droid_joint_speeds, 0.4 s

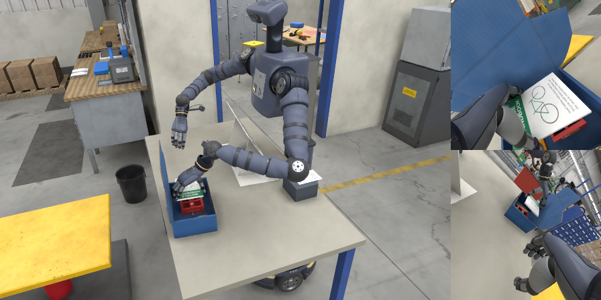R joints 52 49 -71 107 75 -45 -30, 493 -105 954, 18 5 -98, 21 97 9, 52, tips 15 13 124, 21 80 126, 4 80 125, -12 81 121, -28 83 109. L joints 17 46 -25 110 31 -68 29, 530 281 939, 2 0 -100, -100 8 -2, 96, tips 15 12 123, 21 -108 123, 4 -102 126, -12 -105 121, -28 -99 105. Torso joints 799. Base. Camera 634 1272 1720, -22 -83 -51, -96 28 -5

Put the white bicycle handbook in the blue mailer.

[0.00, 0.00, 0.00, 0.00, 0.00, 0.00, 0.00, 0.46, 0.000, 0.000, 0.000, 0.000, 0.000, 0.000, 0.000, 0.000, 0.000, 0.000, 0.000, 0.000, 0.000, 0.000, 0.000, -0.17, -0.13, -0.09, -0.30, -0.20, 0.38, -0.05, 0.09, 0.000, 0.000, 0.000, 0.000, -0.003, -0.001, 0.000, 0.000, 0.000, 0.000, 0.000, 0.000, 0.000, 0.004, 0.001, 0.001, 0.000, 0.000, 0.000]
